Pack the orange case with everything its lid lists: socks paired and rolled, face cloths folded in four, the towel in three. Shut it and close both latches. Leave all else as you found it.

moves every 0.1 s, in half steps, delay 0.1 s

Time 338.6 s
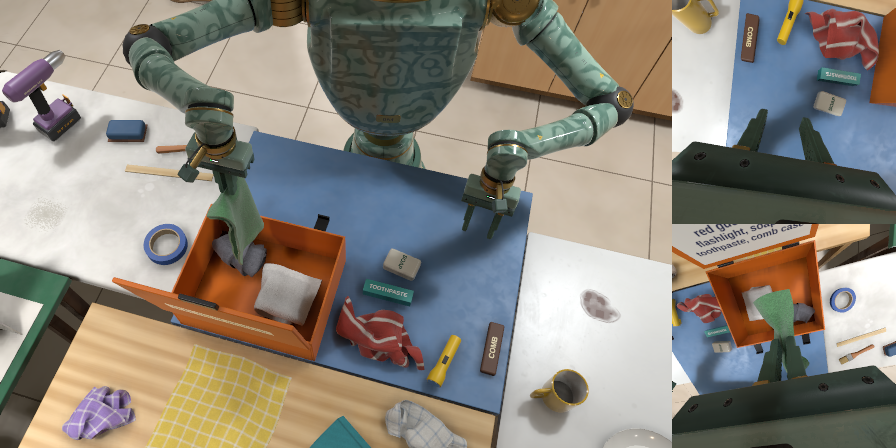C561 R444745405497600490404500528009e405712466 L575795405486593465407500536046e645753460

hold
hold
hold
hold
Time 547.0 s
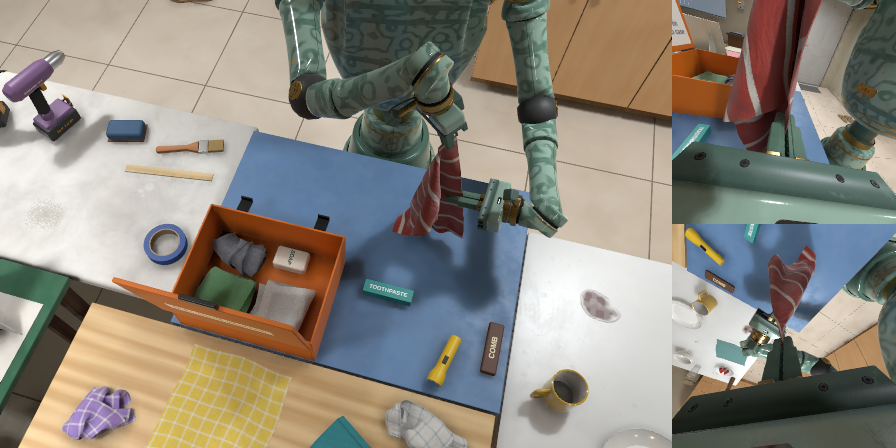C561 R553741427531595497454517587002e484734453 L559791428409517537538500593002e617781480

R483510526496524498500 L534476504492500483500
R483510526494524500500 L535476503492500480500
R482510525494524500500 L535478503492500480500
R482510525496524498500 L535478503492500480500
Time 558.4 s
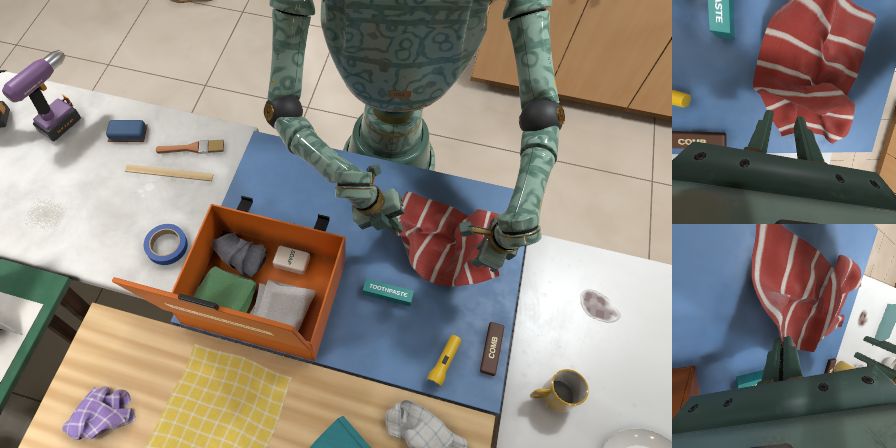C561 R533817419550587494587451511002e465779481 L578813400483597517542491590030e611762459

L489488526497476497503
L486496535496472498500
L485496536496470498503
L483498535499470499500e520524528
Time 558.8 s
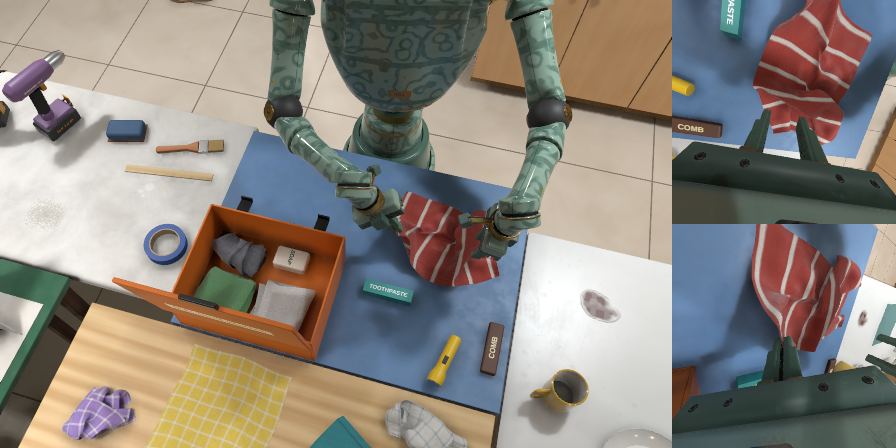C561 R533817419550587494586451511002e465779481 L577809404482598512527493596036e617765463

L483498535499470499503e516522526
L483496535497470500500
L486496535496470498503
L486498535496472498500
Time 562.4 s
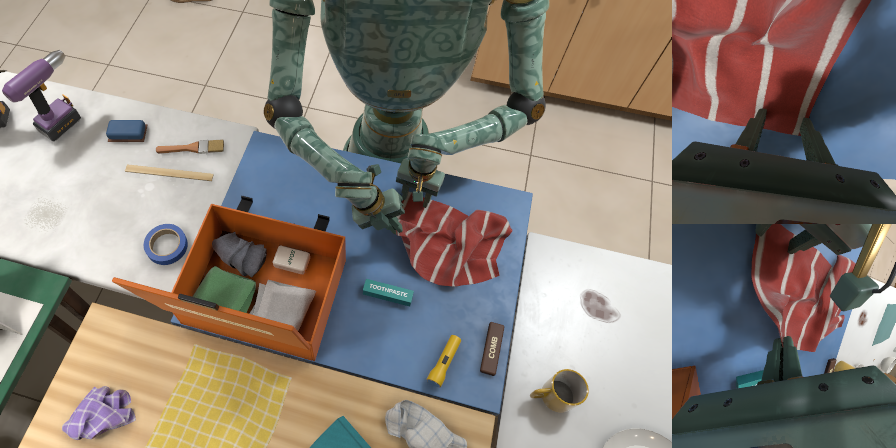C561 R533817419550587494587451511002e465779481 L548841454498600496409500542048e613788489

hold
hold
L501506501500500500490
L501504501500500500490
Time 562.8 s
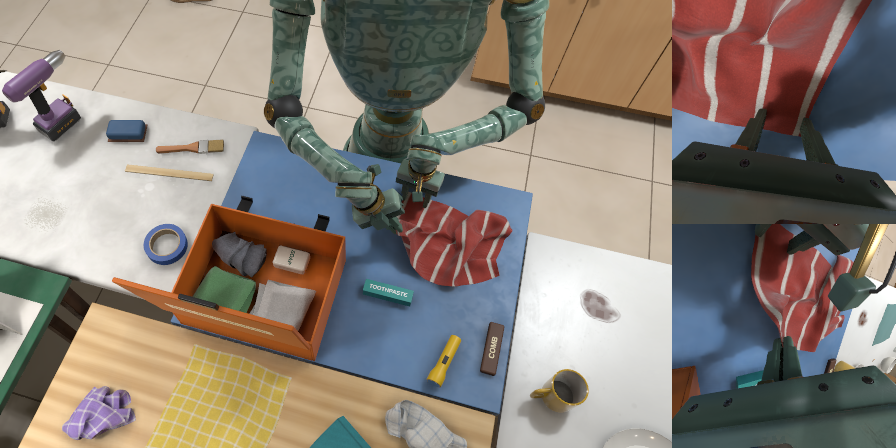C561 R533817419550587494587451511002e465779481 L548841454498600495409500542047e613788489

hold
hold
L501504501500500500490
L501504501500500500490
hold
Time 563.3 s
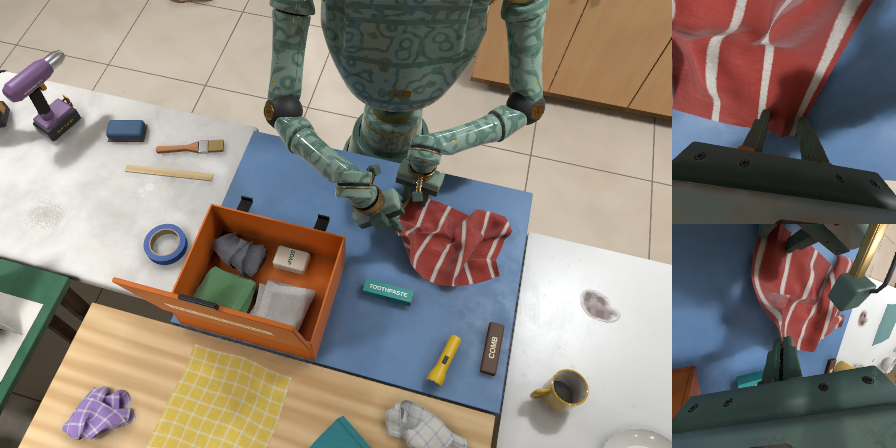C561 R533817419550587494587451511002e465779481 L548841454498600495409500542029e613788489

L501504501500500500503
L501504501500500500493
hold
hold
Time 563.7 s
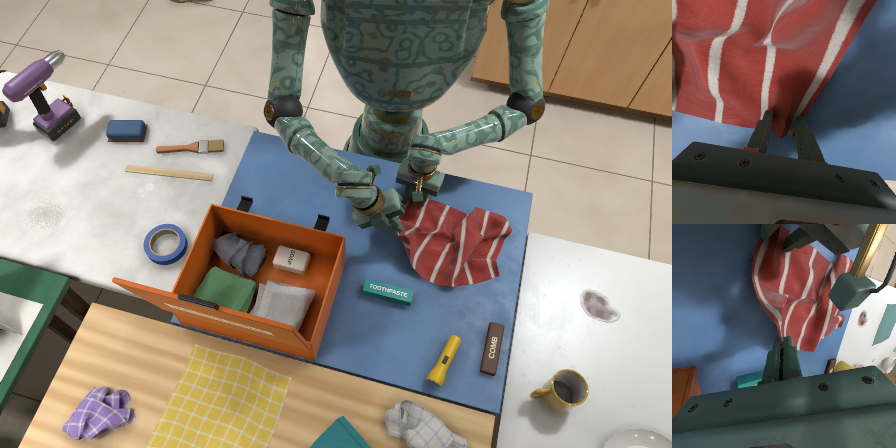C561 R533817419550587494587451511002e465779481 L548841454498600495409500542022e613788489

hold
L499504501500500500490
L499504501500500500490
L501504501500500500504
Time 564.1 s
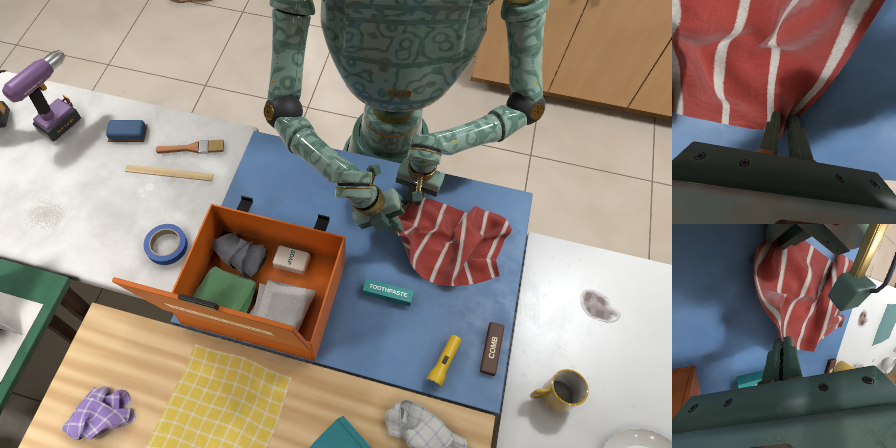C561 R533817419550587494587451511002e465779481 L548841454498600495409500542012e613788489

hold
L501504501500500500492
hold
hold
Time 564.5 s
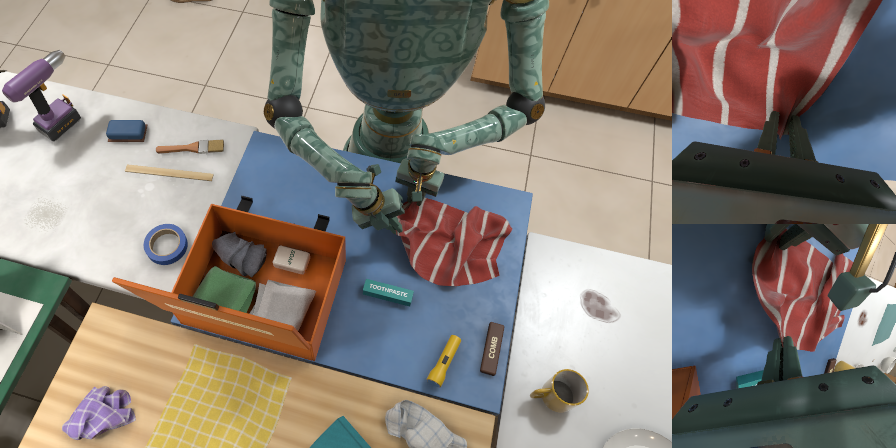C561 R533817419550587494587451511002e465779481 L548841454498600495409500542011e613788489

hold
L501504501500500500495
hold
hold
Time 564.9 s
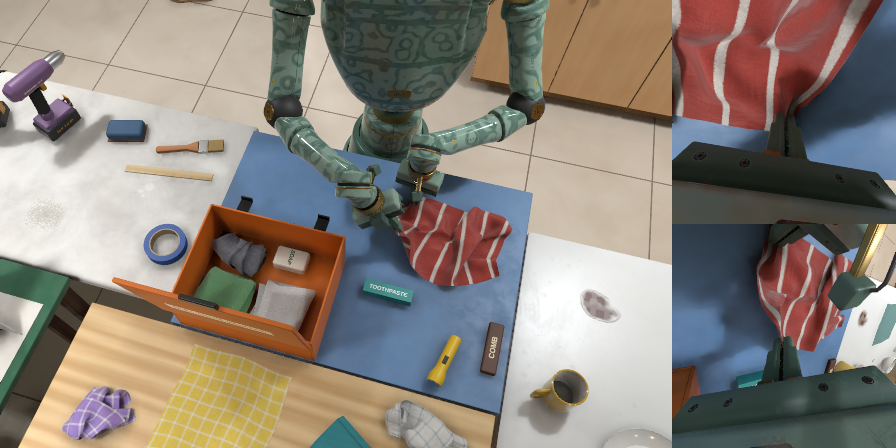C561 R533817419550587494587451511002e465779481 L548841454498600495409500543002e613788489

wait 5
R497492500507508502500 L504484502
R496486498514516503500 L507464502499502501500
R497482500515518505500 L506454500
R497482500515518505500 L506454500500502500500
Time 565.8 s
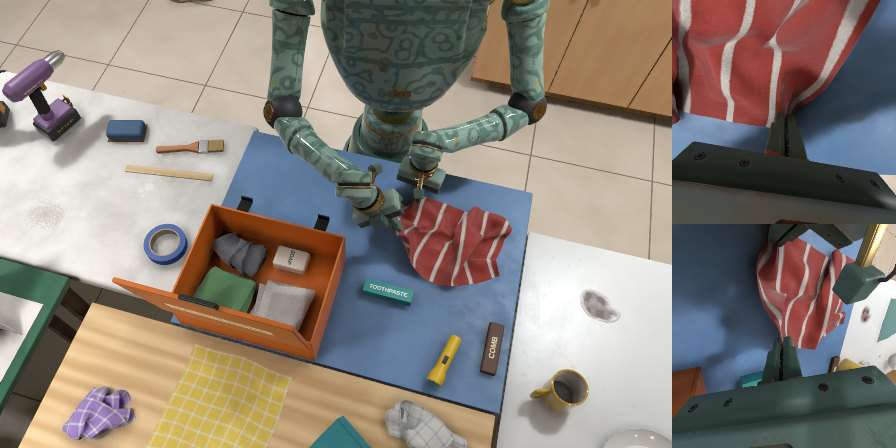C561 R533815419548587496587452503002e465778480 L548837454497600494410500543002e615788489

R497482500517518503500 L506454500500504500500
R497482500517520503500 L508454500500504500500
R499476501514520506500 L514456498499508501500
R501472507512520508500e505490490 L519460496499514501500e519488491
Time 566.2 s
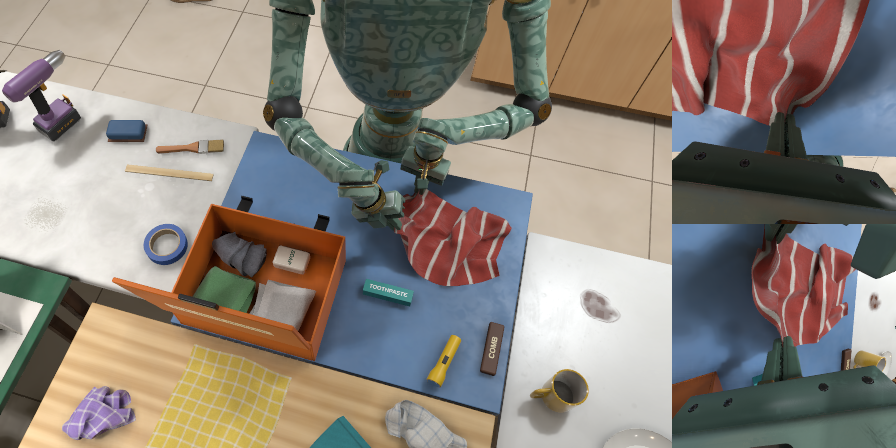C561 R532811419545589500588455484002e465775477 L550827454497600494411500545002e617786486

R504468507511520506500 L523460495499516501500e520486489
R504468507511518506500 L523460495499516499500e523482484
R503468506512520508500 L524460497499516499500e525480483
R503468506512520508500 L521460497499516501500
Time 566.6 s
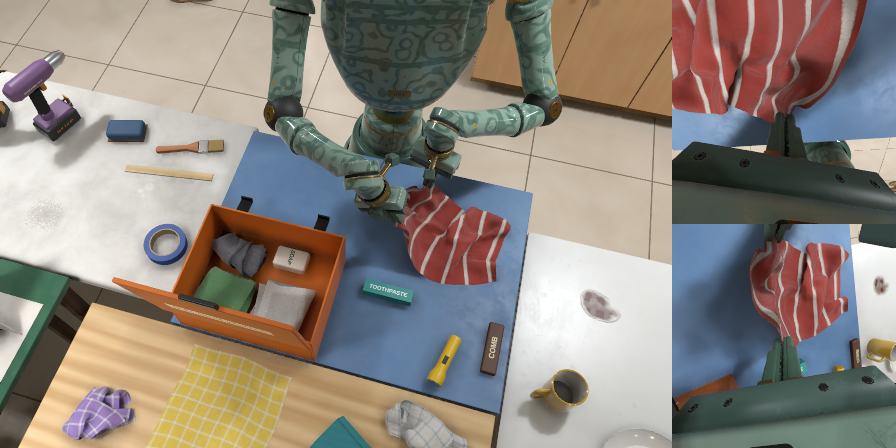C561 R533805420541591501586462467002e466773474 L555818453495600493417500555002e622782484

R504468507512520508500 L523460495499518501500
R503468506512520508500 L524460497500518500500
R503468506512520508500 L523460498500516500500
R503468509512520508500 L523460495499516501500
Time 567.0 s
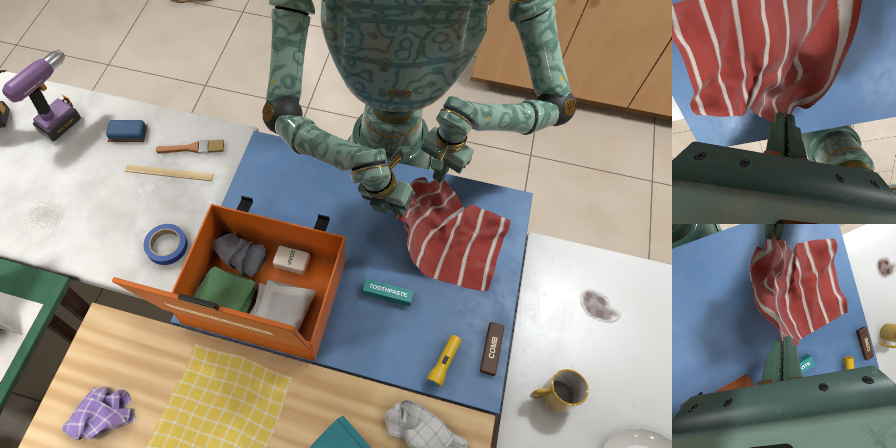C561 R533798421536593504582470451002e466768470 L560809452494600493425500566002e628777480

R504466513511520506500 L523460495499518501500
R506462516508522506500 L523460495499518501500e522476488
R508462517505524506500 L523460495500520500500e522476491
R508462517505524506500 L523460495500520500500e523474490
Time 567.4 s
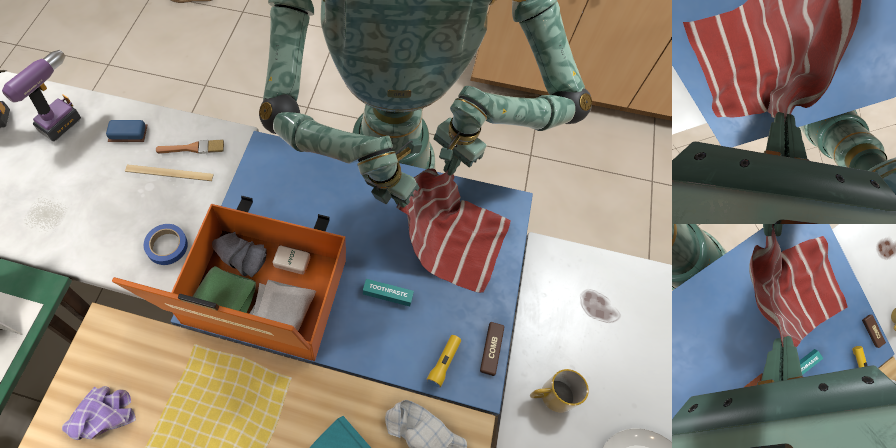C561 R534790424532595505574479436002e465762465 L565800451491599492434500575002e634771477

R505462517505522506500 L524460494499520501500
R505462517507522507500 L524460494499520501500
R506460516508524506500 L523458495499520501500
R508460517507524504500 L523458495499520501500
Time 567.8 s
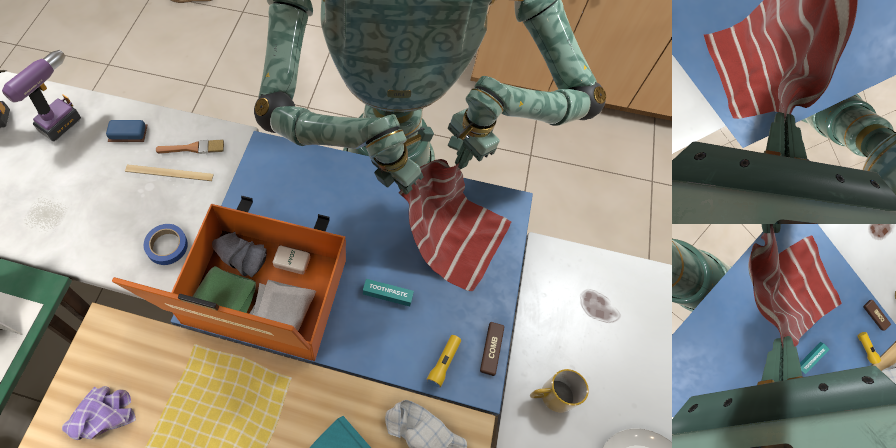C561 R536782427528596503562485423002e463755462 L570791449489599493446500584002e639765475

R506462519505524506500 L523460495501520501500
R506462519505522506500 L523462495501520501500
R511464520505522506500e503466486 L521462494500520500500
R510466523504524504500 L520464495500520500500
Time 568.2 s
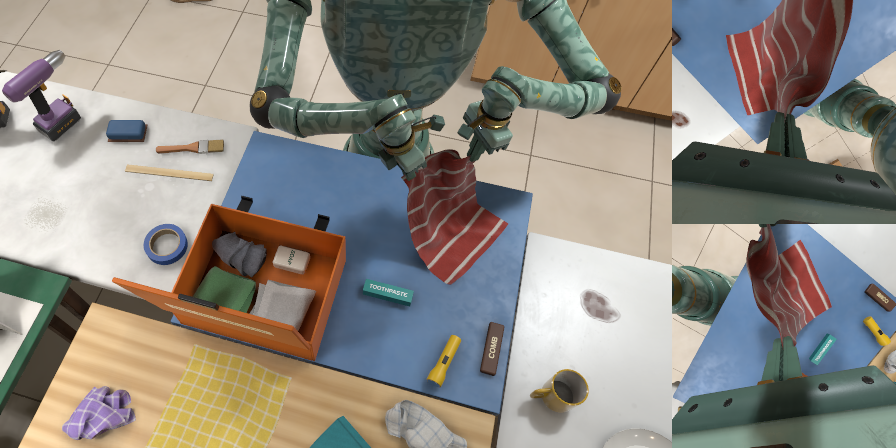C561 R537773431524597503547490412002e462746458 L575782448487599495460500592002e644758474

R512468524504524504500 L519466496500518500500
R512468524504522504500 L520466498499518499500e520466498
R512468524503522503500 L520466498500520500500e520462498
R512466524503524503500 L519468496500520500500e521460499
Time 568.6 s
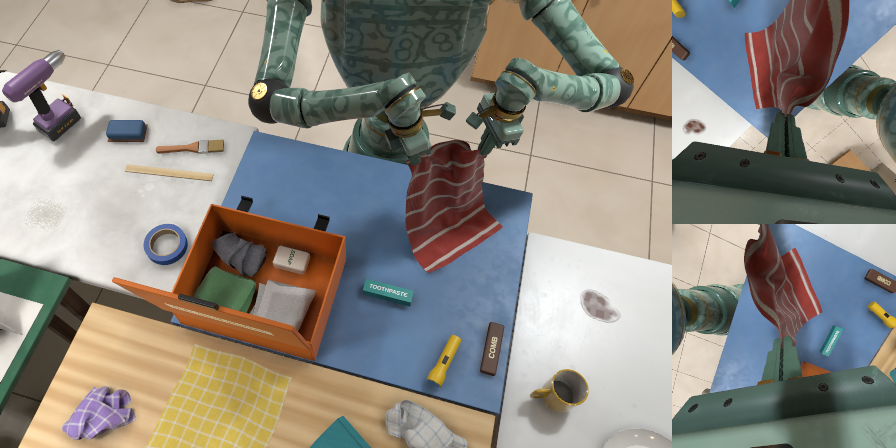C561 R540766436521598501531494405002e463738455 L580774447487599496474500597002e648751473

R512466524504524504500 L519468496500520500500
R510466523504522504500 L519466496500520500500
R512468524503522503500 L520466498500520500500e517462501
R510468526503524503500 L520464498500520500500e521454502
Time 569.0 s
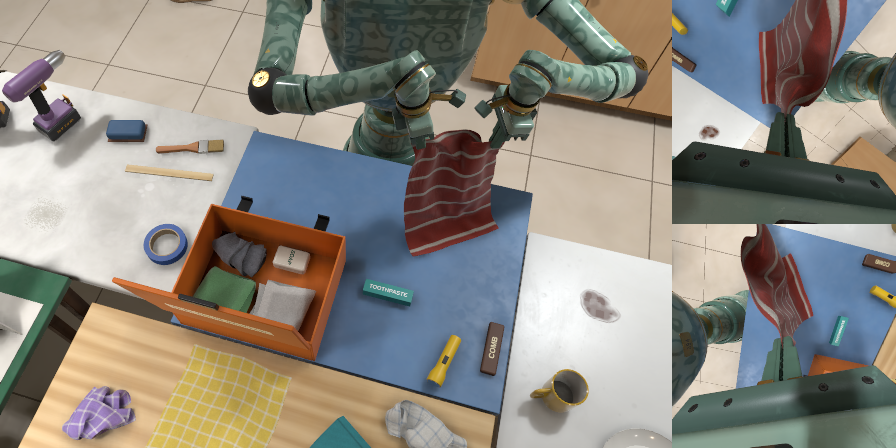C561 R542759441519598500514497401002e464728453 L584767446486599499489500599002e652743473

R512464530503524503500 L516464499500522500500e514458501
R514462536503524503500 L514462501500524500500e511464500
R514464539503524503500 L514462503500524500500e510464502
R514464539503526503500 L514462503500524500500e510462502
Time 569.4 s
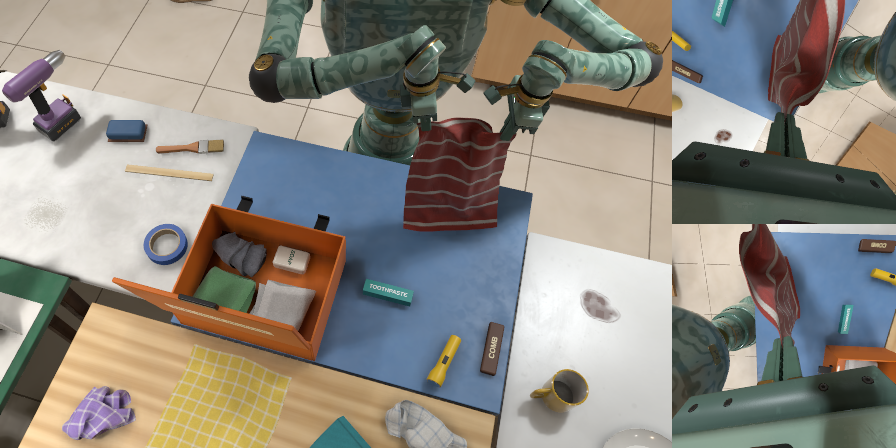C561 R545751448516599498495499400002e467717452 L588759446486599501506500600002e656734473

R516462537503526503500 L513462502500524500500e511460503
R514464536501524501500 L513464502500522500500e510462505
R506478521501514501500 L508476500500512500500
L501492501500504500500
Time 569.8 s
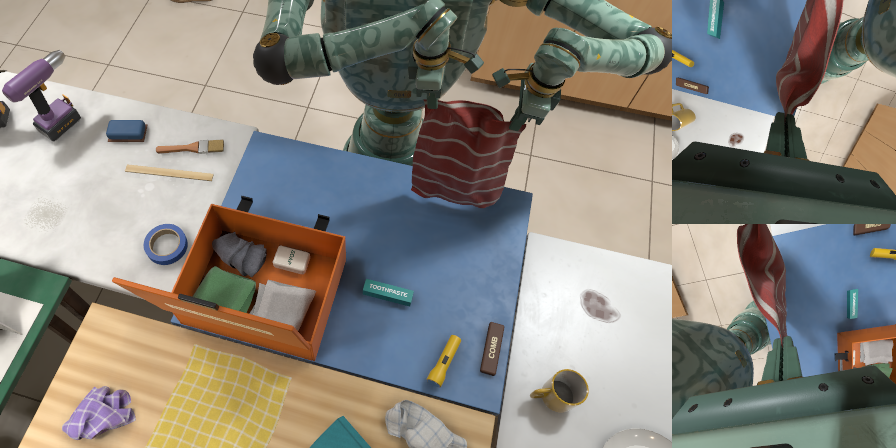C561 R549743456514599496476500403002e471705453 L591751446486599503524500597002e658725474

R500500500
hold
hold
hold
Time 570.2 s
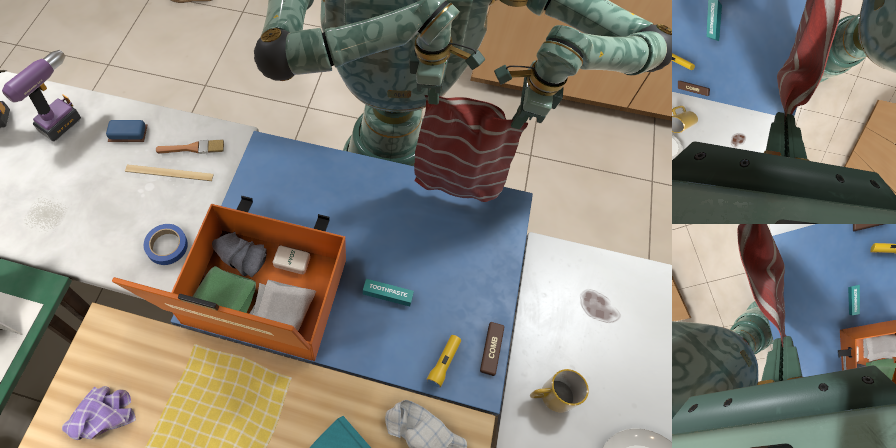C561 R549743457513599497474500403002e471704453 L591750446486599504526500597002e658725474

hold
hold
hold
hold
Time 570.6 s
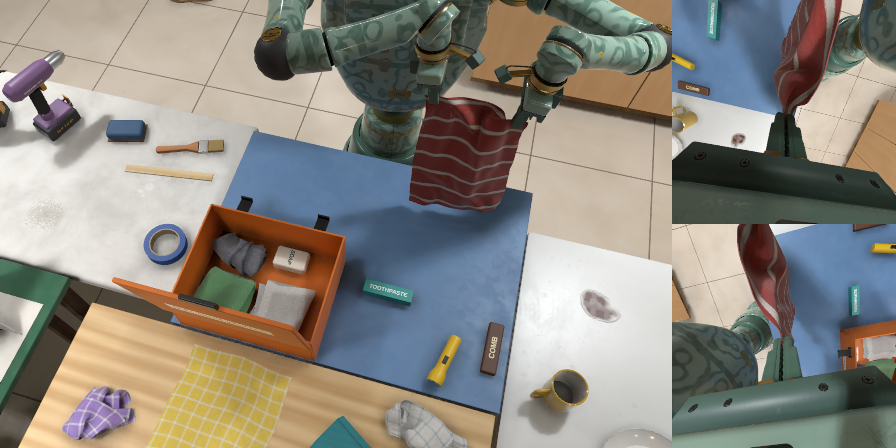C561 R549743457513599497475500403002e471704453 L591750446486599504526500597002e658725474

hold
hold
hold
hold
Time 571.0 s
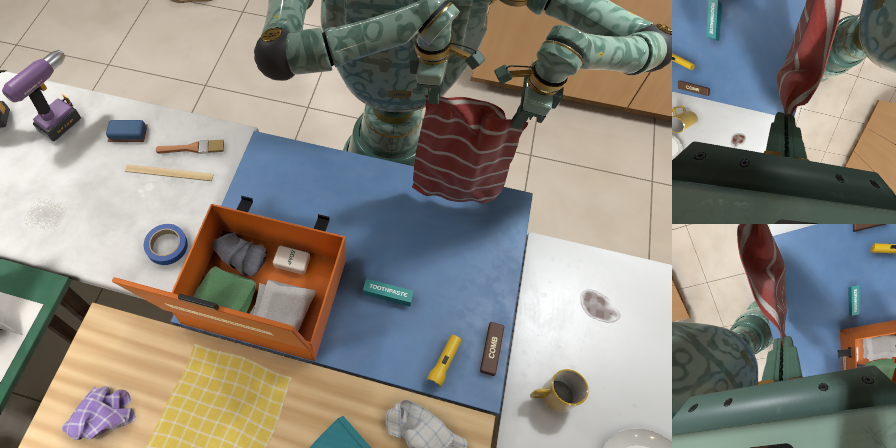C561 R549743457513599497475500403002e471704453 L591750446486599504526500597002e658725474

hold
hold
hold
hold
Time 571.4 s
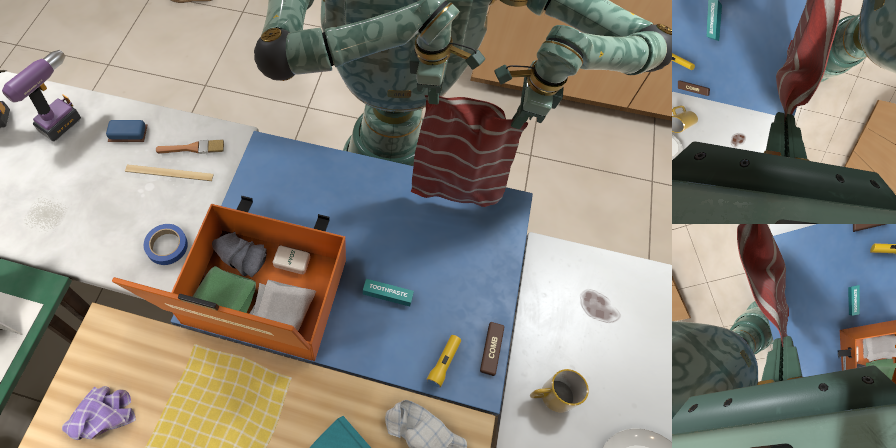C561 R549743457513599497475500403002e471704453 L591750446486599504526500597002e658725474

hold
hold
hold
hold
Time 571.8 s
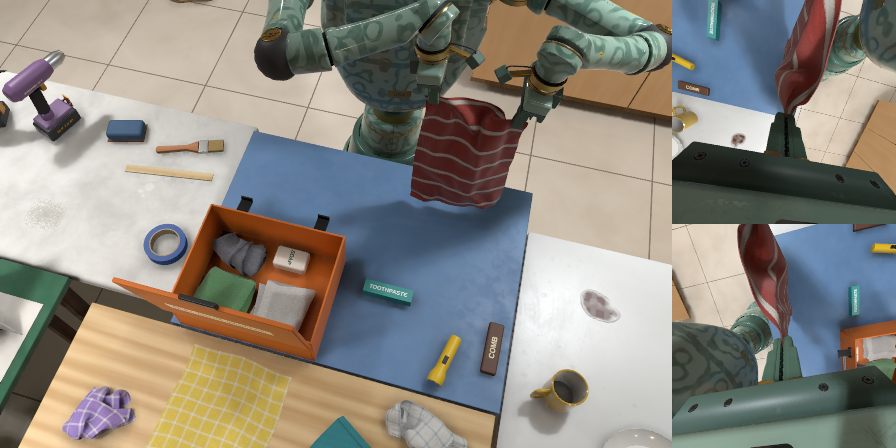C561 R549743457513599497475500403002e471704453 L591750446486599504526500597002e658725474

hold
hold
hold
hold
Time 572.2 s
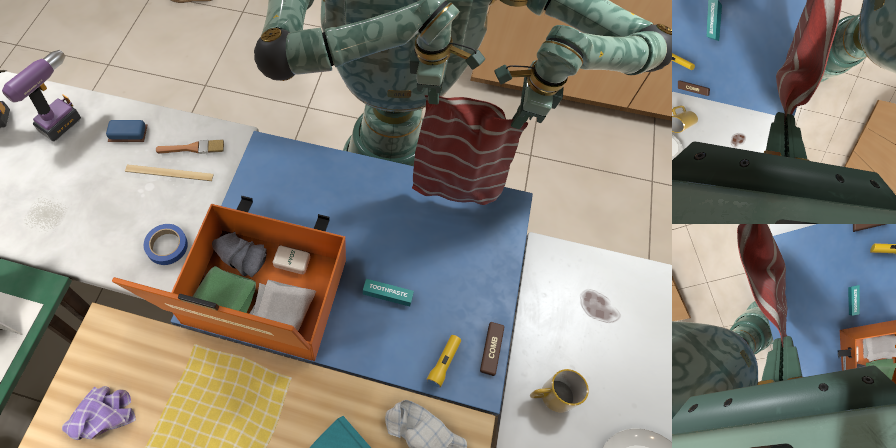C561 R549743457513599497475500403002e471704453 L591750446486599504526500597002e658725474

hold
hold
hold
hold
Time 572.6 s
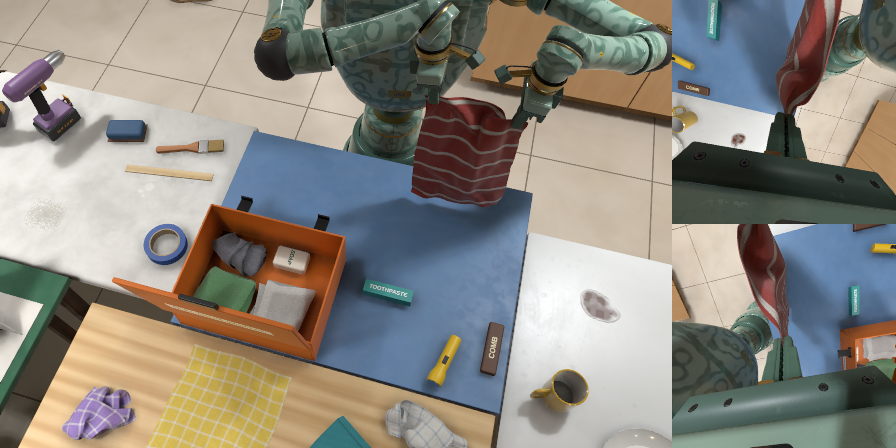C561 R549743457513599497475500403002e471704453 L591750446486599504526500597002e658725474

hold
hold
hold
hold
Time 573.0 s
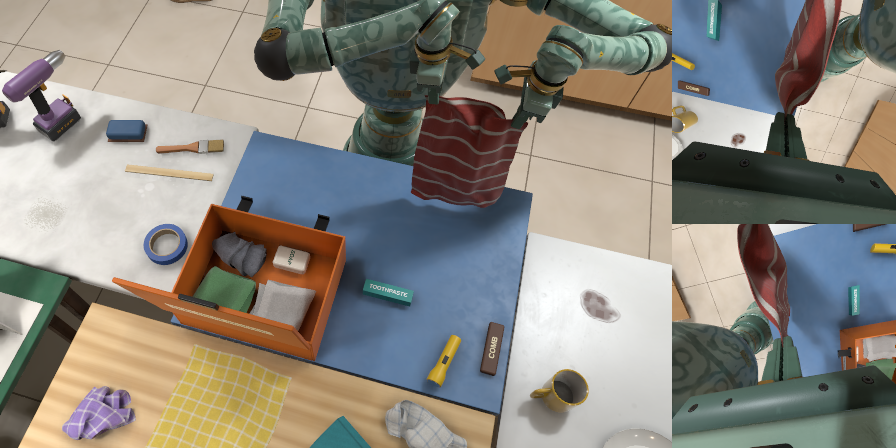C561 R549743457513599497475500403002e471704453 L591750446486599504526500597002e658725474

hold
hold
hold
hold
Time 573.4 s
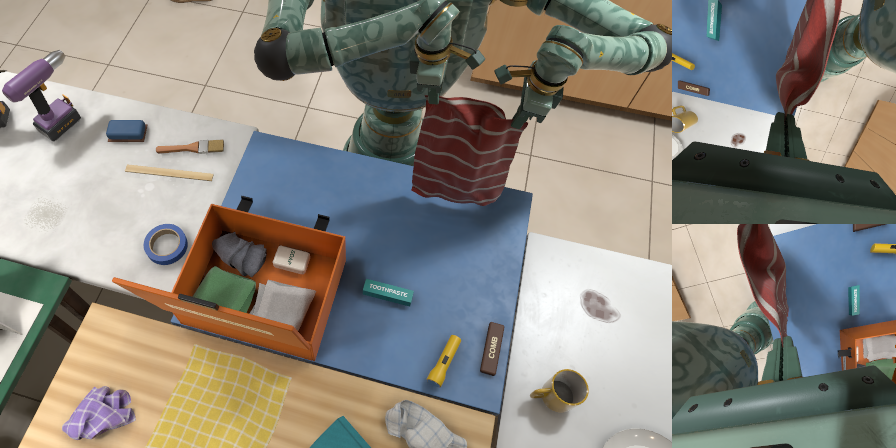C561 R549743457513599497475500403002e471704453 L591750446486599504526500597002e658725474

hold
hold
hold
hold
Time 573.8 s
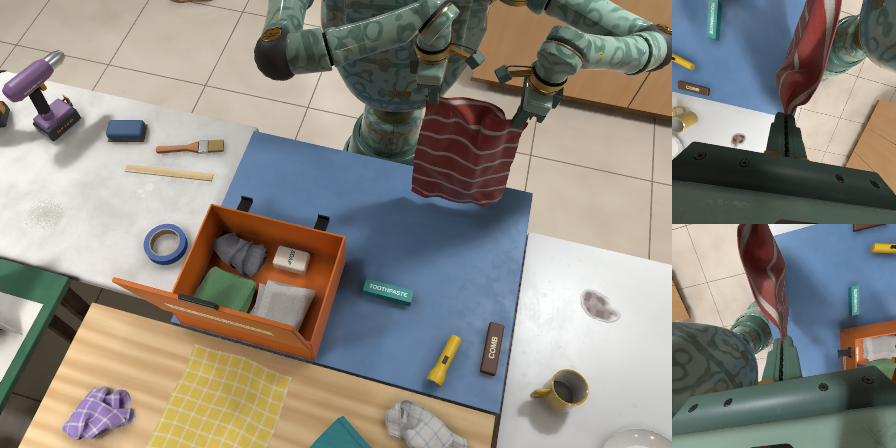C561 R549743457513599497475500403002e471704453 L591750446486599504526500597002e658725474

hold
hold
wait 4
R499502514 L507502513
R500506527 L515506525e522490526
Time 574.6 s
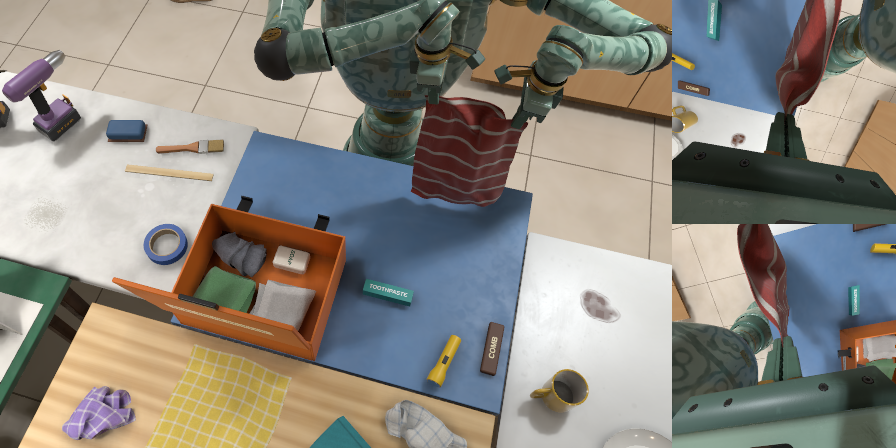C561 R549743457513599497475500403002e471704453 L591750446486599504526500597002e658725474

R502506534 L516506529e522486529
R500508533 L515508527e519498526
R501516524 L509518522
R502526514 L504526513
